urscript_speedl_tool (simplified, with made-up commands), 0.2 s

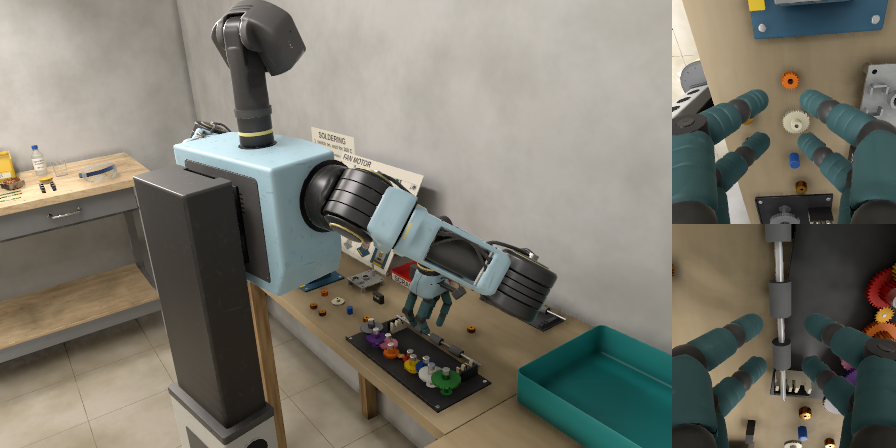R 149 671 1092, -7 99 8, -76 0 -65, 28, tips 19 -22 131, 19 22 131, -19 22 131, -19 -22 131. L -94 635 1343, 0 100 0, 89 0 46, 21, tips 19 18 131, 19 -19 131, -19 -19 131, -19 19 131. Base. Camera 727, -3 36 93, 100 8 0

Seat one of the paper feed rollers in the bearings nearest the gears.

right: speedl(in_tool([0.000, -0.006, 0.001, 0.00, 0.00, 0.00]), a=5)
right: rq_move(191)
right: set_thumb([0.000, 0.000, 0.000])
right: set_index([0.000, 0.000, 0.000])
right: set_middle([0.000, 0.000, 0.000])
right: set_ring([0.000, 0.000, 0.000])
left: speedl(in_tool([0.000, 0.000, 0.000, 0.00, 0.00, 0.00]), a=5)
left: rq_move(207)
left: set_thumb([0.000, 0.000, 0.000])
left: set_index([0.000, 0.000, 0.000])
left: set_middle([0.000, 0.000, 0.000])
left: set_ring([0.000, 0.000, 0.000])
set_base([0.000, 0.000, 0.00])
